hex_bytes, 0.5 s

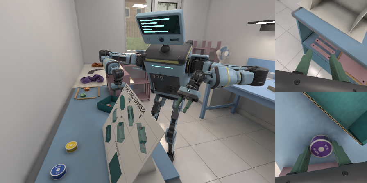R -161 469 1032, -6 99 13, -90 0 -43, 50. L 236 364 640, -53 70 -47, -67 0 74, 40. Base. Camera 509, 0 38 92, 100 -1 0

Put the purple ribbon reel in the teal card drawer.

9278754A9800800800931800800800800800800A1C800800800
